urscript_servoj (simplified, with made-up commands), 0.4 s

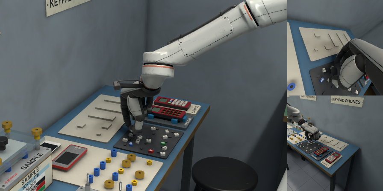R joints -19 18 107 -61 55 78, 651 93 30, 0 0 -100, 73 -68 0, 6, tips 24 47 154, 25 86 157, 9 62 106, -14 57 94, -31 56 85. Torso joints 425. Base. Camera 41 1292 705, 40 -83 -38, -89 -45 5
servoj([-0.3371, 0.3077, 1.8616, -1.0714, 0.9562, 1.3668])
rq_move(245)
set_thumb([0.024, 0.047, 0.154])
set_index([0.025, 0.086, 0.157])
set_middle([0.009, 0.062, 0.106])
set_ring([-0.014, 0.057, 0.094])
set_little([-0.031, 0.056, 0.085])
set_torso([0.425])
set_base([0.000, 0.000, 0.0000])

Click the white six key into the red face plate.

servoj([-0.3455, 0.3257, 1.8661, -1.0882, 0.9447, 1.4119])
set_thumb([0.025, 0.048, 0.155])
set_index([0.025, 0.087, 0.157])
set_little([-0.030, 0.056, 0.085])
